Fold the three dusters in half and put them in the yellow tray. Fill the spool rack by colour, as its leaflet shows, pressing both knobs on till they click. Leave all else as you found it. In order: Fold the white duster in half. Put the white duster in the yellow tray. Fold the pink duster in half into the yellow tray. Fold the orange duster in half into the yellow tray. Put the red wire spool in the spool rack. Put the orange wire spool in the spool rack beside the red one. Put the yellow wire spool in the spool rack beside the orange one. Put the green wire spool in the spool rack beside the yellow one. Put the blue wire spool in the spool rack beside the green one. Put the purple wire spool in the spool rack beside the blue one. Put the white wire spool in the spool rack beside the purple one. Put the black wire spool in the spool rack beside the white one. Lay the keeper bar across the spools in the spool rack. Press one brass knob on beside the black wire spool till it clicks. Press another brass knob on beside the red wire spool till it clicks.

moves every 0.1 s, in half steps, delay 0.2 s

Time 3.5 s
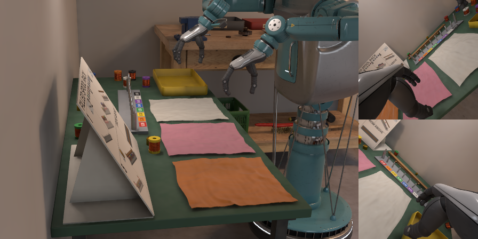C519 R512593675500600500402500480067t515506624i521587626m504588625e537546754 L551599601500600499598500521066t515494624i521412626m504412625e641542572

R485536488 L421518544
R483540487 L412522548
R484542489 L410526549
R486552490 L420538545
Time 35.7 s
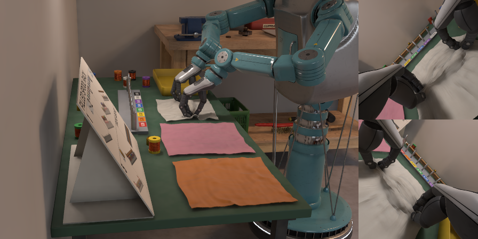C519 R508629667500600500406500465005t516538623i521554624m504561624e541566748 L517629627499600500600501507006t516462622i521445624m504436625e602575587

Lt500497499
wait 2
R501506502m500497500
hold
L503506501
R499502503i500497499 L504502502
R499498503m500497499 L506498501501500497500
R499494503 L503494501
R498490501t500504499 L500490500
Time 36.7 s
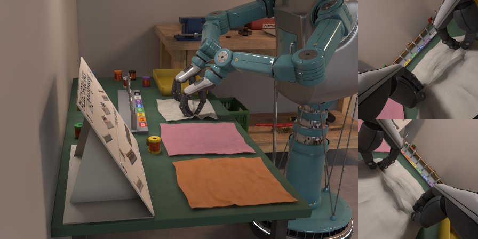C519 R508629667500600500406500465004t516538623i521554624m504560625e541566748 L517629627500600500600500507004t516461622i521445624m504438625e602575587

R498486501 L500486500m500501500
R500482500m500498500 L500482500
R500480500t500504499 L500478500i500503500
R500476500 L500476500
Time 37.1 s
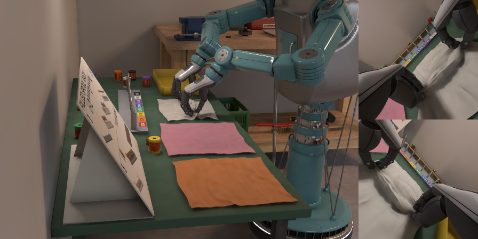C519 R508627668500600500406500465002t516538623i521553624m504558624e541565748 L517627627501600500600499507003t516460622i521445624m504440624e602574587

R500472500i499497500 L500474500
R500470500t500505499 L500470500t500497500i499503499m500501500
R500468500m500498499 L500466500
R499462498i500496498 L500464500t500496499
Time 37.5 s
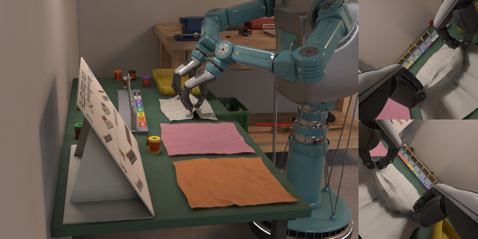C519 R508622668500600500406500465002t516538623i521553624m504557625e540563749 L517622627501600500600499508002t516461622i521446624m504441624e601572586

R500460500t501506498m500497499 L499460498i500504499m500501500
R500458500e494472501 L500458500t501496499
R500456500i500495499e494472499 L500456500m500501500
R500456500e496472500 L498454501m500501500
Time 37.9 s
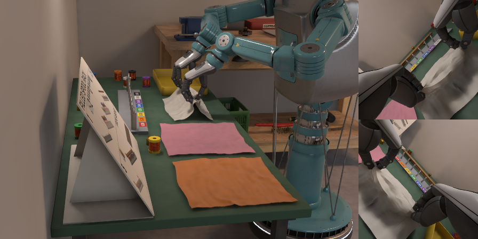C519 R508614667500600500406500465001t516539623i521553624m504557624e539560749 L517614627500600500600500507002t515460622i521446625m504442624e601570585

R500456500 L499456498t500495499i500505499
R500456500t500507498 L500456500m500502500
R500456500 L500456500i499505498
R500456500 L498458501t501494498i499506498
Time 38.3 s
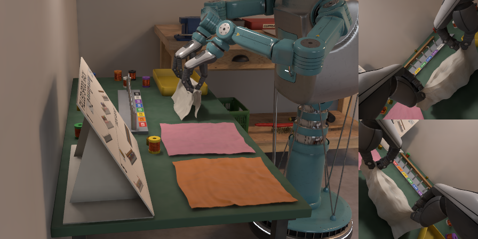C519 R508605667500600500406500465001t516538623i521552625m504556624e538554750 L517605627500600500600499508001t516460623i521446625m505442624e599566585

R498462501 L500462500m500502499
R498466501 L500464500
R500470500 L500470500e494482499
R500476500 L498476501
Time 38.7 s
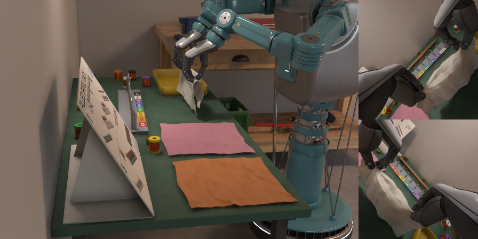C519 R508596667500600500406500465001t516538623i521552625m504556624e538550750 L517596627501600500600499507001t515460623i521446625m504443625e598563584

R499482498i499495498 L499484498
R499488498 L500488500
R500494500
hold
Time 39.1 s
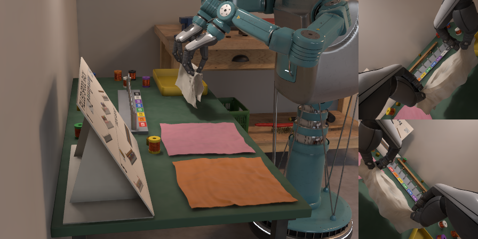C519 R508591667500600500406500465001t516538624i521552625m504556624e538547750 L517591627501600500600499507001t515461623i521446625m504444624e597560584

hold
hold
hold
hold
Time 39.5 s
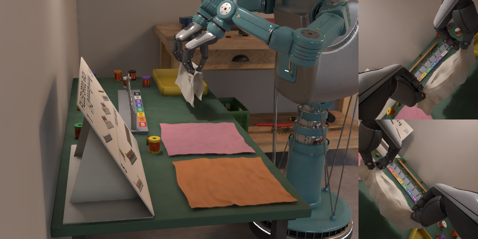C519 R508590667501600500406500465001t516538623i521552625m504556624e538546750 L517590627501600500600499507001t515461623i521446625m504444624e597560584

hold
hold
hold
hold
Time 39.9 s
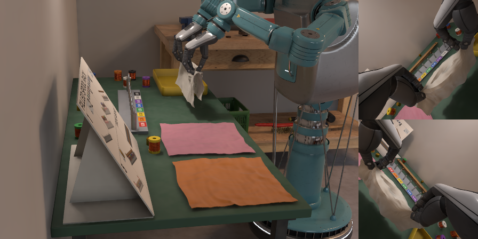C519 R508590667500600500406500465001t516538623i521552625m504556624e538547750 L517590627501600500600499507001t515461623i521446625m504444624e597560584

hold
hold
hold
hold
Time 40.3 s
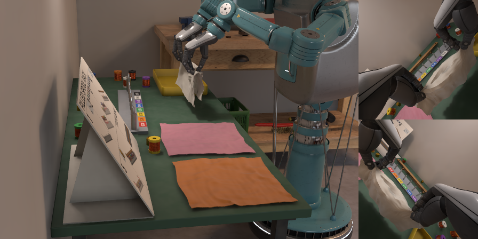C519 R508590667501600500406500465001t516538623i521552625m504556624e538547750 L517590627501600500600499507001t515461623i521446625m504444624e597560584

R499496510 L498496508
R497490521 L495490519
R492484536 L494484532
R491482546e492486545 L493482542
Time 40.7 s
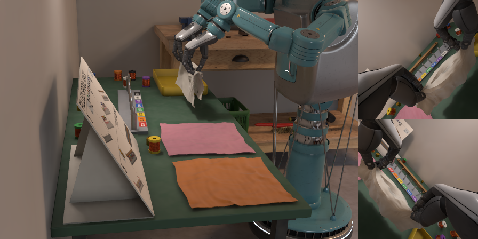C519 R508590668501600500406500465001t516538623i521552625m504556624e537546750 L517590628501600500600499507001t515461623i521446625m504444624e596560585

R488484557 L488484552
R482488563 L482488558
R477492566 L480492562
R477496566 L478498563
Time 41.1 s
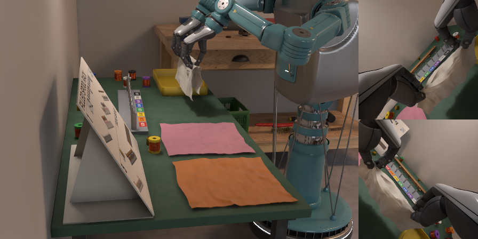C519 R506587677500600500406500465001t516538623i521552625m504556624e536545759 L515587636501600500600499507001t516461623i521446625m504444624e590560589

R477500566 L476500564e458494542
R476502564 L475500562
R476500564 L475500562
R476500564 L477500561
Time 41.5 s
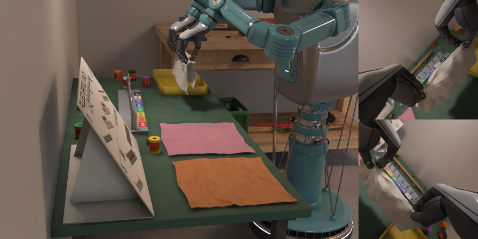C519 R502586691500600500406500465001t516538624i521552625m504556624e536545772 L511586650501600500600499507001t516461623i521446625m504444624e580559598

R475500565e510496555 L475500562
R476500564 L476500564
R476500564 L476500564
R476498564 L478498563
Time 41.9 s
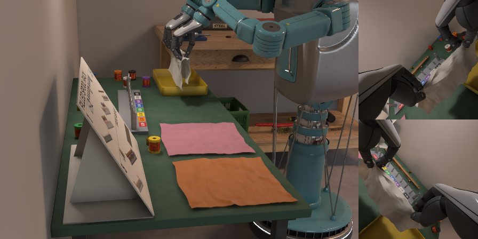C519 R497586704500600500406500465001t516538623i521552625m504556624e538545784 L506586663501600500600499507001t516461623i521446625m504444624e572558608

R476500564 L478500563501502502500
R476500564 L475500562
R475500565 L475500562e478486559
R476500567501502502500 L475500562e480482559
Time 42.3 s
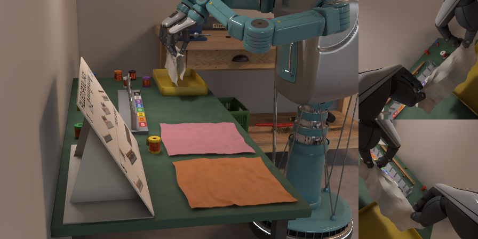C519 R492585718500600500406500465001t516538623i521552625m504556624e541546794 L501585676501600500600499507001t516461623i521446625m504444624e566558620

R477500566 L476500564
R476500564 L477500561
R475502565 L477502561
R477510561 L478510559e489474558
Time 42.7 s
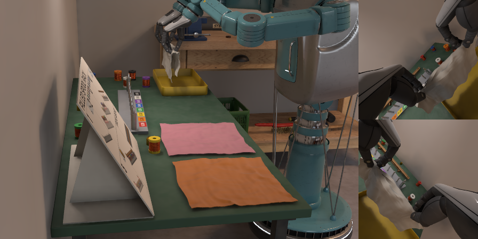C519 R487585731500600500406500466001t516538623i521552625m504556624e546546803 L496586690501600500600499507000t516461623i521446625m504444624e562555633

R482528551e518504524 L481528549e494472544
R487544536 L485544533e496482528
R493550519 L492550514e499494510
R497548507 L497548502
